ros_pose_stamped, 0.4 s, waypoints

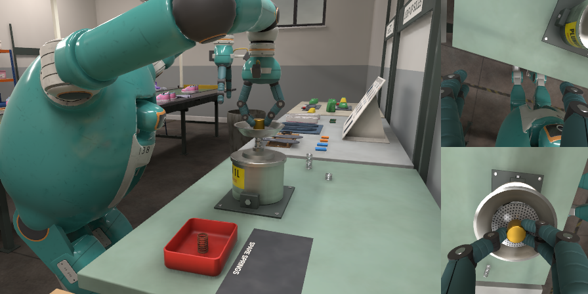R 450 -75 202, 0 0 -100, -99 11 0, 17, tips 0 -17 144, 12 17 146, -12 17 146. L 340 135 239, -1 0 -100, 0 -100 0, 126, tips 0 75 146, 12 -74 146, -12 -74 146. Base. Camera 440 -880 333, -10 97 -24, 99 11 -1
right_pose: {position: {x: 0.4496, y: -0.0748, z: 0.2016}, orientation: {x: 0.669, y: -0.743, z: -0.001, w: 0.002}}
right_gripper: {position: 0.0167}
right_thumb: {thumb_x: 0.0000, thumb_y: -0.0170, thumb_z: 0.1443}
right_index: {index_x: 0.0115, index_y: 0.0170, index_z: 0.1458}
right_middle: {middle_x: -0.0115, middle_y: 0.0166, middle_z: 0.1459}
left_pose: {position: {x: 0.3399, y: 0.1349, z: 0.2389}, orientation: {x: -1.000, y: -0.001, z: 0.006, w: 0.002}}
left_gripper: {position: 0.1261}
left_thumb: {thumb_x: 0.0000, thumb_y: 0.0748, thumb_z: 0.1458}
left_index: {index_x: 0.0115, index_y: -0.0740, index_z: 0.1465}
left_middle: {middle_x: -0.0115, middle_y: -0.0742, middle_z: 0.1465}
base: {forward: 0.0000, left: 0.0000, turn_left: 0.000}

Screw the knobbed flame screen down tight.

right_pose: {position: {x: 0.4485, y: -0.0768, z: 0.2015}, orientation: {x: 0.282, y: -0.959, z: 0.002, w: 0.001}}
right_gripper: {position: 0.0019}
right_thumb: {thumb_x: 0.0000, thumb_y: 0.0104, thumb_z: 0.1293}
right_index: {index_x: 0.0115, index_y: -0.0056, index_z: 0.1366}
right_middle: {middle_x: -0.0115, middle_y: -0.0059, middle_z: 0.1355}
left_pose: {position: {x: 0.3404, y: 0.1346, z: 0.2385}, orientation: {x: -1.000, y: 0.000, z: 0.000, w: -0.001}}
left_thumb: {thumb_x: 0.0000, thumb_y: 0.0745, thumb_z: 0.1458}
left_index: {index_x: 0.0115, index_y: -0.0741, index_z: 0.1464}
left_middle: {middle_x: -0.0115, middle_y: -0.0735, middle_z: 0.1462}
base: {forward: 0.0001, left: 0.0002, turn_left: 0.000}
